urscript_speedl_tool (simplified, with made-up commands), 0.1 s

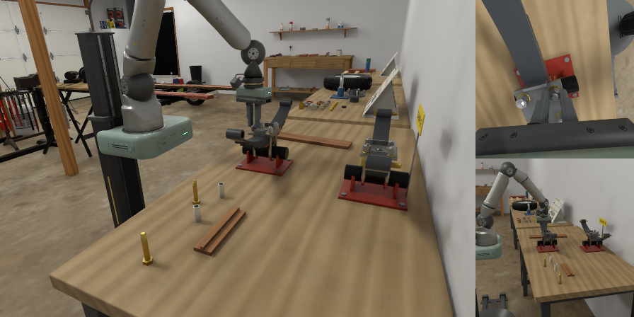R 46 256 961, 0 100 0, -81 0 59, 16. Base. Camera 1216, -1 37 93, 100 3 0

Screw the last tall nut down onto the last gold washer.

speedl(in_tool([0.000, 0.000, 0.000, 0.00, 0.00, 2.09]), a=5)
rq_move(255)
set_base([0.000, 0.000, 0.00])
